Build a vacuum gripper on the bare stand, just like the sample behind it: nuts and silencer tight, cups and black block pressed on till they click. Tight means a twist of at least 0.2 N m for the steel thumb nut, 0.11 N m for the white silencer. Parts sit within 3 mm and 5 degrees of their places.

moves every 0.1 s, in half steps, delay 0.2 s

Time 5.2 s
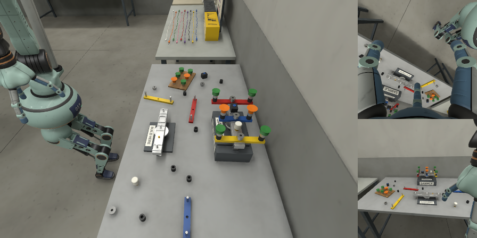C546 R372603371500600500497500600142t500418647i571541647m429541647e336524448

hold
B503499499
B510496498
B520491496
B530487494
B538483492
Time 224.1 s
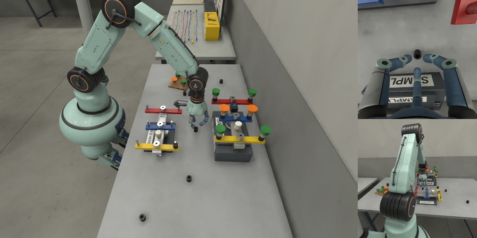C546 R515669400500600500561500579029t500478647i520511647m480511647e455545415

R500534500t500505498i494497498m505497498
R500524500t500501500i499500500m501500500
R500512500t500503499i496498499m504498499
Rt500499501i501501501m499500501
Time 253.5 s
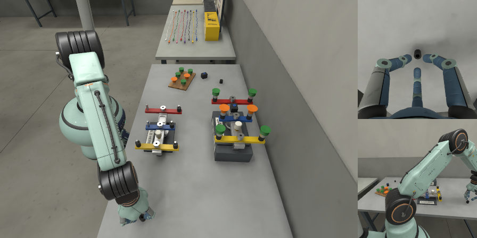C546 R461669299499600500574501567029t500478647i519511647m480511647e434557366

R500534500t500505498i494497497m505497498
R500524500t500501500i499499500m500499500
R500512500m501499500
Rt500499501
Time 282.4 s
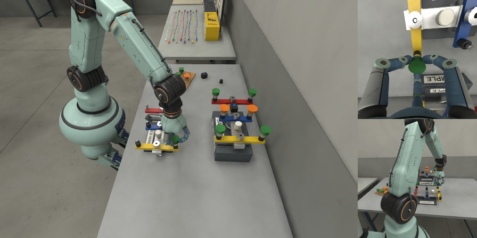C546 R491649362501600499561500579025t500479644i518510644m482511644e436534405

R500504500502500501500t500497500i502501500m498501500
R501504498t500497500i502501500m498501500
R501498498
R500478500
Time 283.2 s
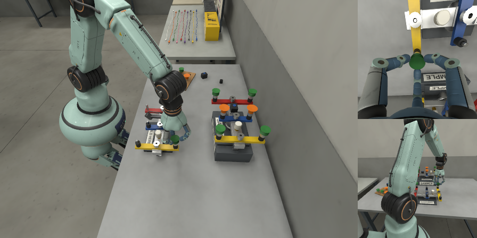C546 R491642362500600500562500579033t500475645i521512645m479512645e432531408

R506478609500508500500t500497501m496502501
R508500629502508501500t500497501i503502501
R507510630503506500500t500497501i502501501m498501501
R508516629503506500500i502501501m498501501
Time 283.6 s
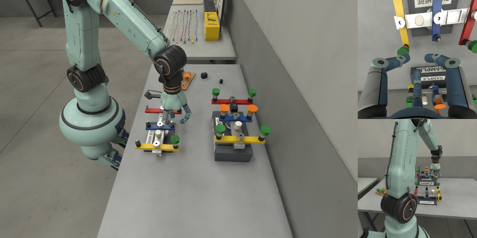C546 R492632376500600500564500577038t500473646i523513645m477514646e426527416

R508520629503508500500
R509522630503508500500
R507524630503508500500
R507524630503508500500
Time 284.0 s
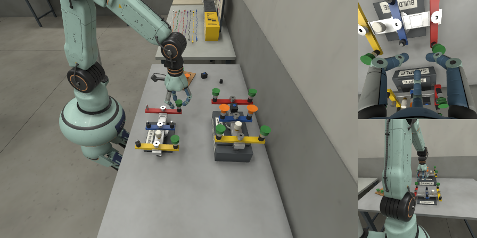C546 R494635408500600500568500573043t500470647i525515646m474515647e422525424

R508526629503508500500
R508528629503508500500
R508528629503508500500
R508528629503508500500
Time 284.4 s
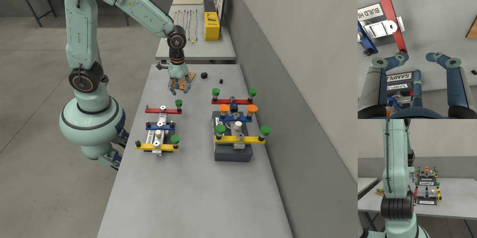C546 R495640436500600500573500569043t500470647i526515646m474515647e426526429

R508528629503508500500
R508530631503508500500
R508532629503506500500
R508532629503506500500
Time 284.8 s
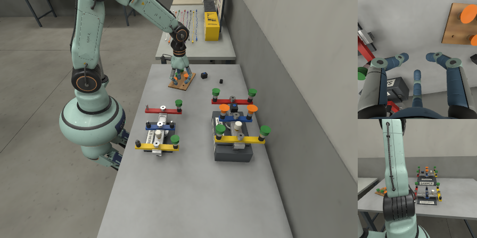C546 R497646464500600500577500564043t500470647i526515646m474515647e435531439

R508532629503508500500
R508534629503508500500
R508534626503508500500
R507534623503508500500
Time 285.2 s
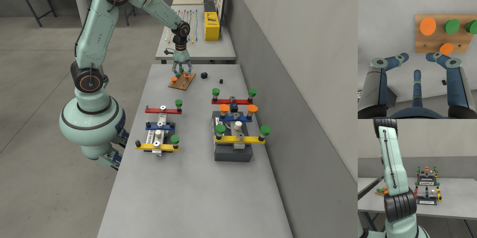C546 R499652489500600500580500560043t500470647i526515646m474515647e442536449

R507534617503506500500
R508532597503504500500
R504528576503504500500
R503520552503504500500
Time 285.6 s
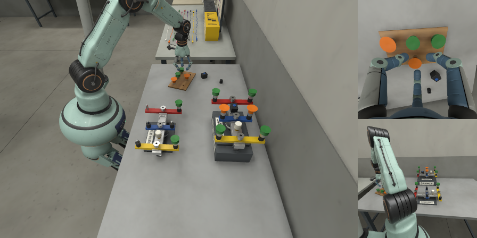C546 R500659516500600500583500556043t500470647i526515646m474515647e448548465

R502516533
R503510515
hold
hold
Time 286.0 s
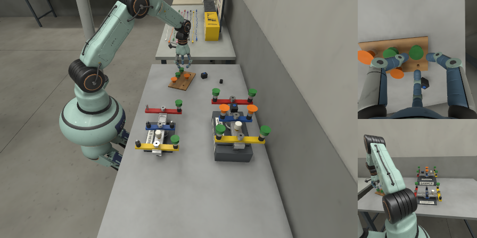C546 R501663528500600501584500554043t500470647i526515646m474515647e451555473

hold
hold
hold
hold
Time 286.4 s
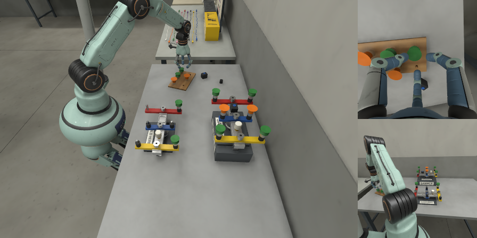C546 R501664529500600501584499554043t500470647i526515646m474515647e451556473

R487514497498500499500
R476530498t500501500m501500500
R483534499t500506498i493496497m507496497
R494532501497500500500t500503500i497499500m503498500
R500520500t500507498i491495497m509495497
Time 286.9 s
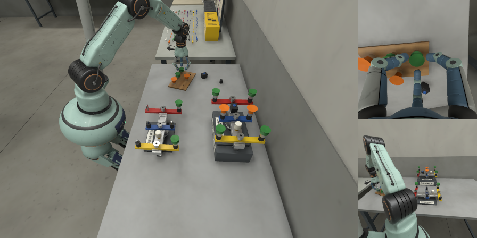C546 R498668528500600500584499554042t500471647i525515646m475515647e450556474

Rt500499501i502501501m498501501
Ri502501501m498501501
Rt500501500i499499500m501499500
Rt500511496i487492495m513492495
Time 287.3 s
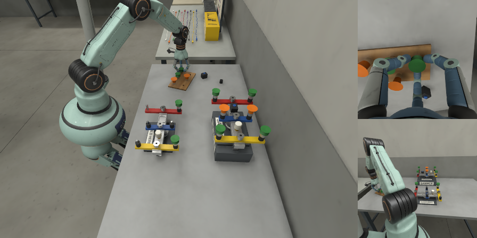C546 R498671528500600499584500554033t500475646i521512645m479512645e451558475

Rt500519492i478487488m523487488
Rt500501500i499500500m501500500
Rt500508497i490495496m510494496
Rt500516493i481490490m519489490
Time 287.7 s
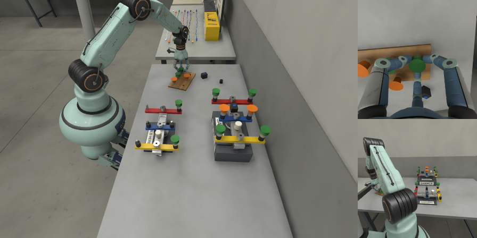C546 R498671528500600499584500554027t500478645i519510645m482511645e451558475

Rt500519491i477487486m523486486
hold
Ri478488487m521487487
hold
Ri480489488
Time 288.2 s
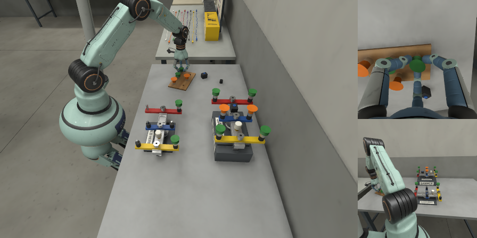C546 R498671528500600499584500554024t500479645i517510644m484510645e451558475

hold
hold
R500486500
R500468497
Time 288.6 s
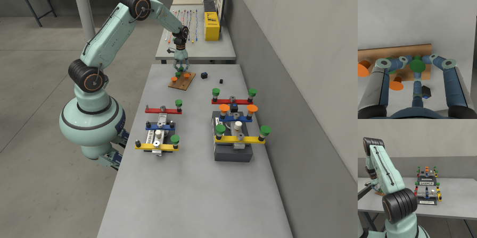C546 R498671528500600499584500554024t500479645i517510644m483510645e451558475

R494444479
R486428457502498501500
R479430425502496501500
R474440400500494500500
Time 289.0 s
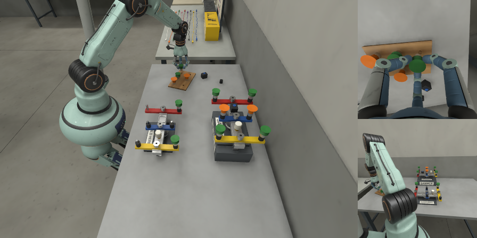C546 R497660524500600500584500554026t500479645i518510645m483511645e447550469

R469452386499492502500i477488486m521486486
R466462381499492502500
R466472378499494502500
R466476378499494502500
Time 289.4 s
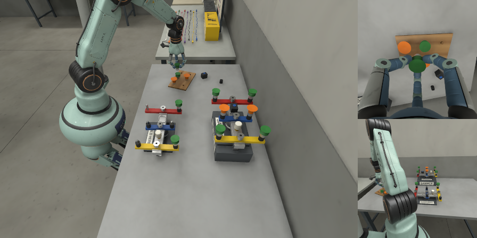C546 R490649500500600501581499559026t500479645i518511645m482511645e437535452

R466480375497492500500
R464484374497492500500i479487487
R464486377499492502500
R466488375499492502500
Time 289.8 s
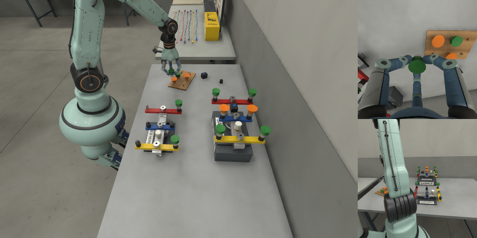C546 R482644473501600501578499563026t500479645i518511644m482509645e425526437

R465490373497492500500
R466492375496494502500
R466494375496494502500
R467496374497492500500i479486487m523488486
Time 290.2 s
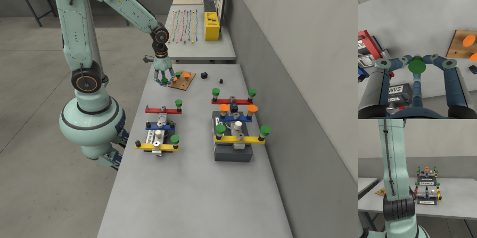C546 R474642446500600502574499567026t500479645i518511645m482509645e411521428

R466496375497492500500
R464498374497492500500
R465500373496492502500
R465500373494492501500
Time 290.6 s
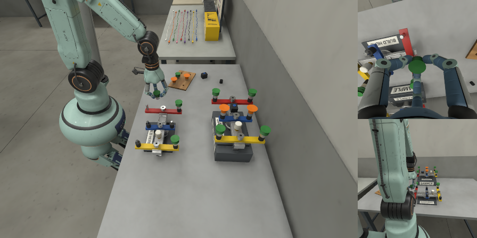C546 R466641419500600502570498572026t500479645i518511645m482510645e401520428

R465502373494492501500
R465502373496494502500
R467504377496494502500
R468506385496492502500
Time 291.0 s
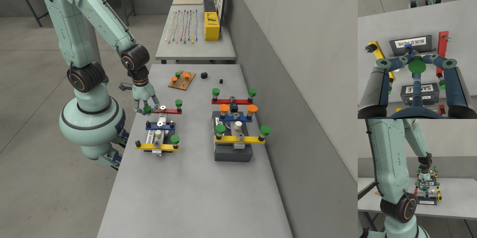C546 R458641391500600502566499575026t500479645i518511645m482510645e405521428

R474506403497494500500
R480508424497496500500
R485508446
R490508465497498503500
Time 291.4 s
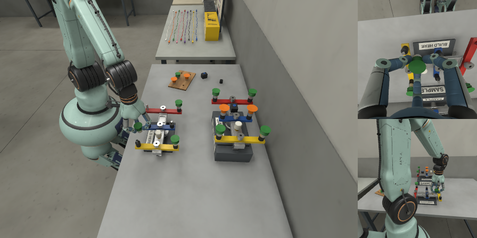C546 R452642372501600502563498578026t500479645i518511645m482510645e411522423

R496506483
hold
hold
R500500500498500499500
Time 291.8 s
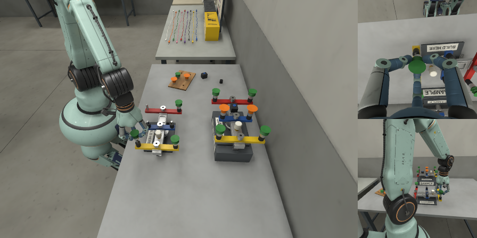C546 R451643366499600501561500579026t500479645i518511645m482510645e414523419

hold
hold
Rm523489486
hold
hold
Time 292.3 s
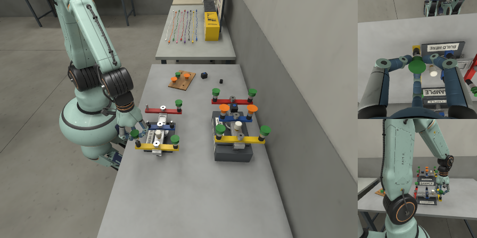C546 R451643366500600500561500579026t500479645i518511645m482510645e414523419

R500500497
R499502494
R499506494
R500508497
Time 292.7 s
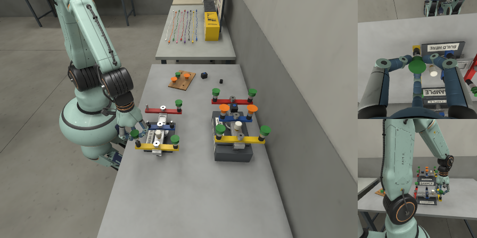C546 R451643365500600500561500579026t500479645i518510645m482510645e414523419

R498510499
R500510500
R500510500
R500510500
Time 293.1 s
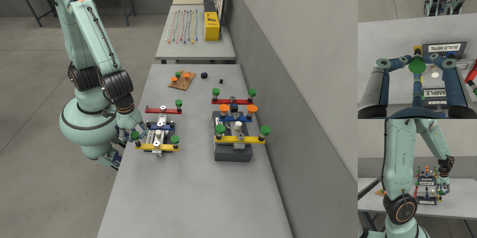C546 R451645365500600500561500579026t500479645i518510645m482510645e415523417

R500510500
R500510500
R500508500
hold
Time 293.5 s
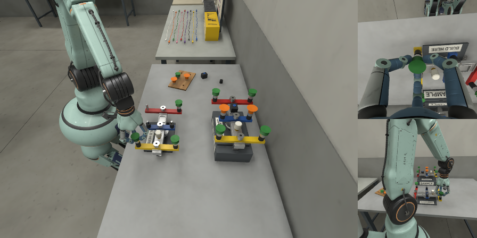C546 R451648365500600500561500579026t500479645i518510645m482510645e416524416

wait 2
Rt500522488i473484482m527485481
Ri472483481m528485480
R500504500t500523487
R500506500
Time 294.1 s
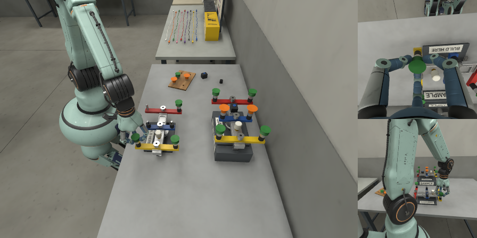C546 R451648365500600500561500579025t500479645i518510645m483510645e416524416

R500510500
R500514500
R500518500
R500520500t500522488i471484481m527483481
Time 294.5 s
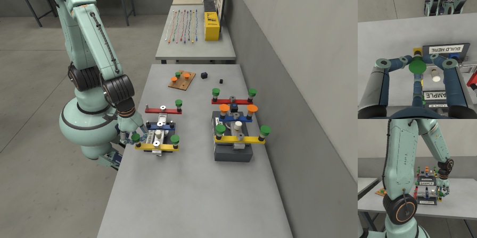C546 R451649365500600500561500579025t500480644i519510644m483511644e417524415

R500520500
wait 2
R500510500t500511495i484491492m515491492
R499502502502500501500t500501500i499500500m501500500
R500500500t500498500i501501500m499501500
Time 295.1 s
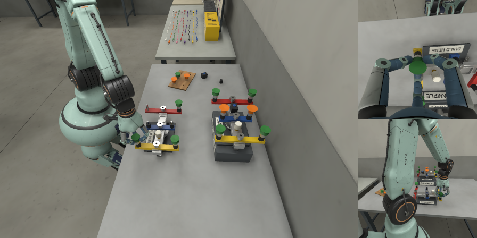C546 R451649365500600500561500579025t500480644i518511644m483511644e417524415

Rt500497500i503501500m498501500
hold
R500498500
R500484500
R500468500
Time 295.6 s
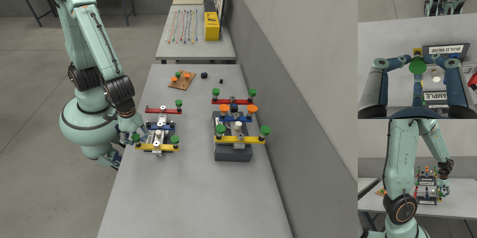C546 R451649365500600500561500579032t500476644i522512645m480512644e417524415

R499458502
R497456500i499500500
R498466499t500499501i501501501m498501501
R500478500t500497501i502502501m496502501
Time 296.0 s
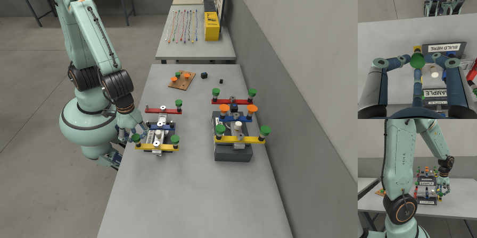C546 R451642365500600500561500579033t500476645i522512645m480513645e413522420

R500490500t500496501i503502501
Rt500496501i503502501m496501501
Ri502501501
hold
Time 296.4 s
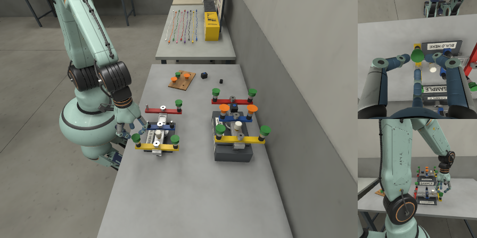C546 R450638365500600500561500579038t500473645i524514645m477514645e411522422

Rm499501501
B500503500
B500508500
Rt500499500 B499513500
B499518500
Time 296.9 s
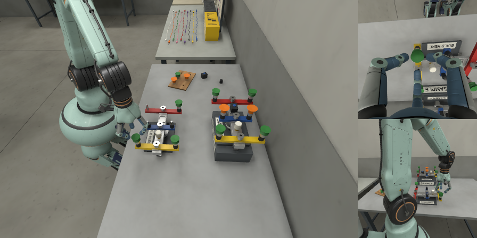C546 R450638366500600501561500579043t500471646i525515646m474515647e412522423

B499523501
B499527501
B499530500
B499533500
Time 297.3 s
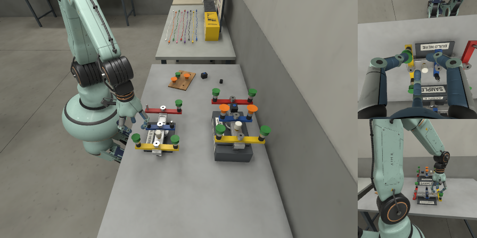C546 R451638376500600500561500579044t500470646i525515646m474515647e412522433

B499535501
B499536501
B499535500
R501500498 B499535500
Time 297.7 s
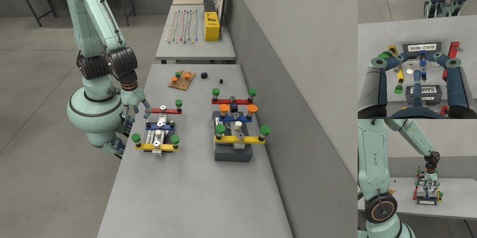C546 R452638389500600500561500579044t500470646i525515646m474515647e412522444

B498533501
B498530501
B499527500
B500523500
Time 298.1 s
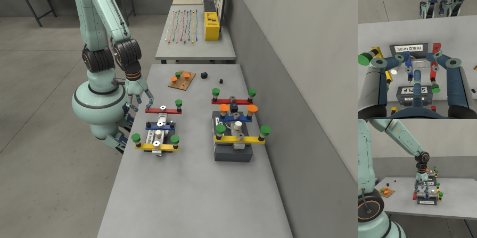C546 R452638406500600500561500579044t500470646i525515646m474515647e413522462

B500518500
B499513500
B499508500
hold
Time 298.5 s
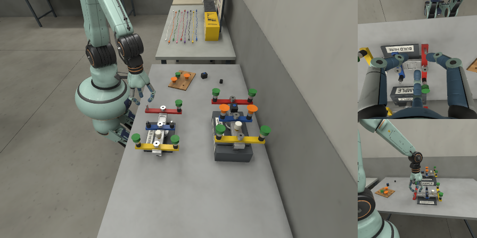C546 R453638415500600500561500579044t500470646i525515646m474515647e414522471

hold
R503498500
R513486516500502500500
R529476537500506500500t500499500i501501500m499500499
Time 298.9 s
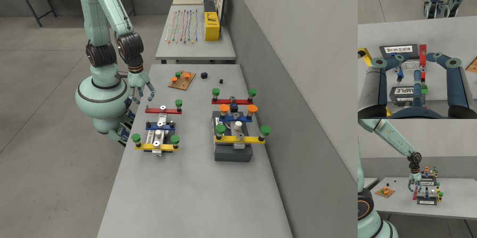C546 R453638415500600500561500579044t500470646i525515646m474515647e413522472

R554484566500510500500m499500499
R575498588500514500500m499500500
R585512599501516498500i501500500
R586520603501516498500
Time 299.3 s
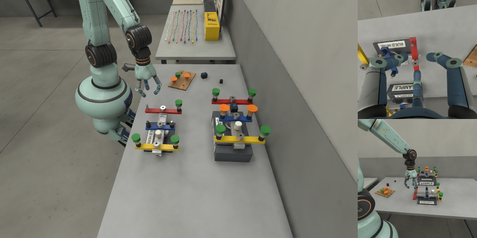C546 R464635428499600499567501574045t500469646i526516646m473515646e411521475

R587524606501516498500
R587528606504516498500
R586532603504516498500
R586532603503516497500
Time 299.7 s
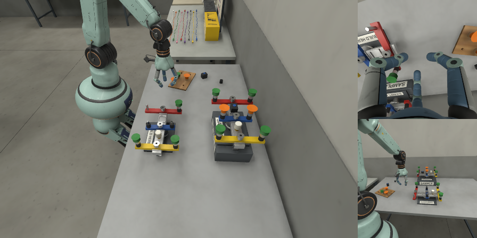C546 R483640451499600499575501566046t500469646i527515646m473515647e419523474

R588534604503516497500
R586534603503516500500
R586536603503516500500
R585538601503516497500
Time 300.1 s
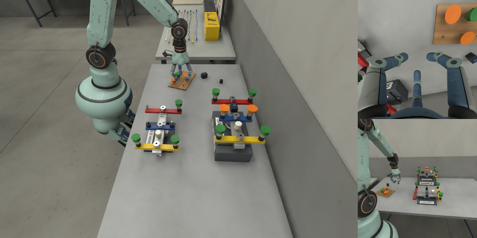C546 R502647473499600499583502556046t500469646i527515646m473515647e435529476

R585540601503516497500
R585540601501516498500
R583540597501514498500
R580542595503514497500
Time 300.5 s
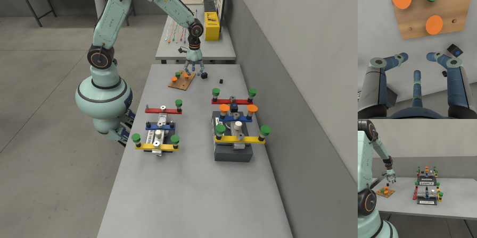C546 R521655495499600499589501545046t500469646i527515646m473515647e452540484

R569538580503512497500
R553532562501510498500
R535526542501508498500
R522520526
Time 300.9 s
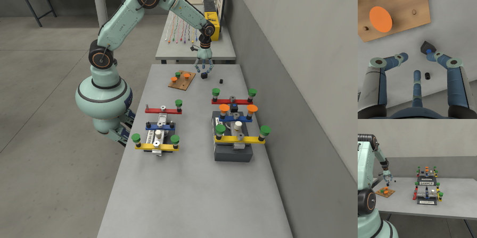C546 R536663513499600499593501537046t500469646i527515646m473515647e465554493

R511510512
hold
hold
hold
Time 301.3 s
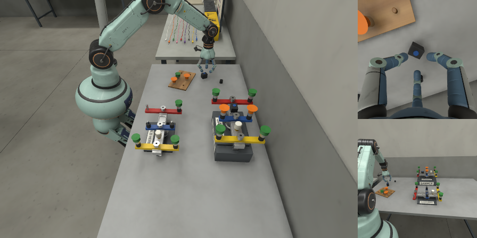C546 R539665516500600500594500535046t500469646i527515646m473515647e468557495

hold
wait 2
R491520505500496500500
R482538509500492500500
R486542507
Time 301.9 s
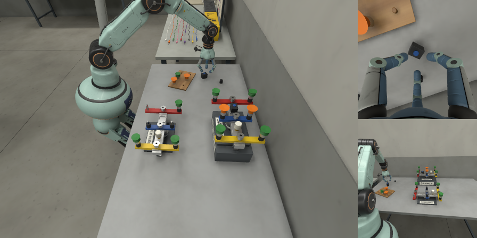C546 R538667517500600500593500537046t500469646i527515646m473515647e468558495

R495534503501498498500
R500520500
hold
hold
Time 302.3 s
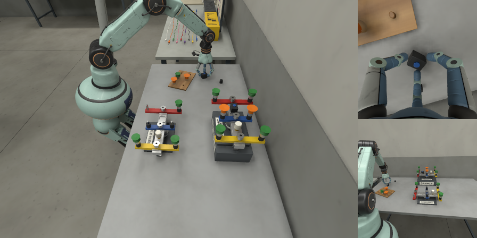C546 R536674517500600500592499539046t500469646i527515646m473515647e469560496

Rt500504500i496498500m504498500
hold
Rt500504500i496498500m505498500
Rt500504500i496498500m504498500
Rt500504500i496498500m504498500
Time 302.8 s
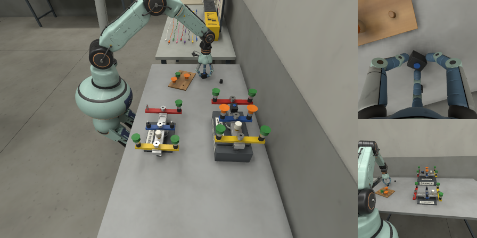C546 R536674517500600500592499539040t500472646i525514646m475514647e469560496

Rt500504500m503498500
Rt500503499i495497498m505497498
Rt500507497i490494495m510494495
Rt500510496i487492494m514492493
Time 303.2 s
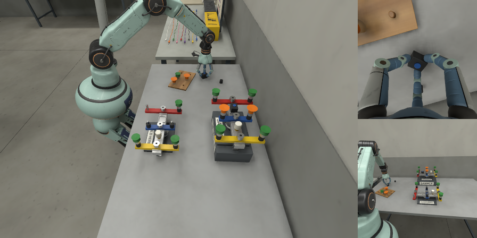C546 R536674517501600500592499539032t500476647i521512647m479512647e469560496

hold
Ri488494495
hold
Rm512493495
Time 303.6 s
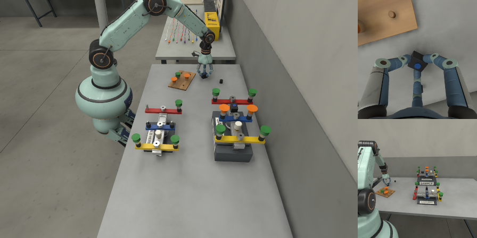C546 R536674517500600500592499539029t500477646i520511646m481511646e469560496

R500496500
R497472495499498502500
R490446484499494502500
R474430453500488500500
R459426424500480500500
